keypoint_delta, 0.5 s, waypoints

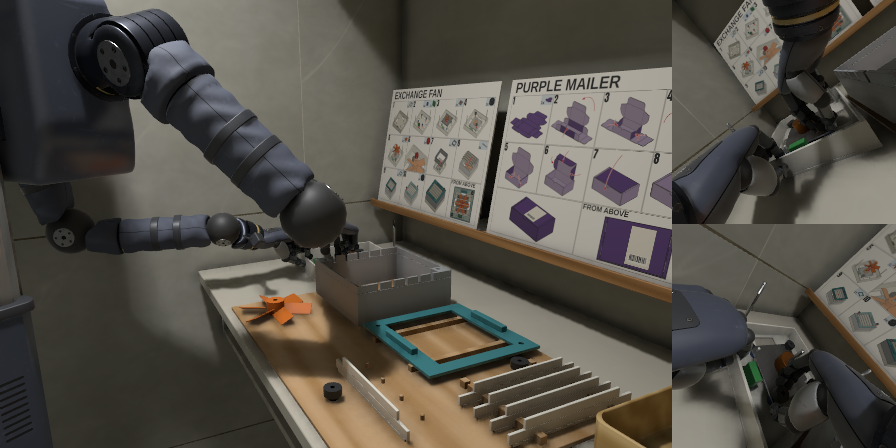R -9 351 1151, 8 99 11, 49 -13 86, 26, tips 16 27 124, 24 67 125, 6 68 126, -10 40 64, -22 39 58. L -91 366 1199, 41 86 28, -69 50 -52, 0, tips 13 -52 119, 16 -62 124, 7 -45 63, -10 -43 56, -22 -42 51. Base. Camera 1189, -1 22 98, 100 3 0

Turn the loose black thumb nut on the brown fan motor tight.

R506500499500499507479500502t499503500i500494500m500496500r500500501l500500501 L499508502497502499497503499t512473481i515554458r500500500l500500500 B500500500
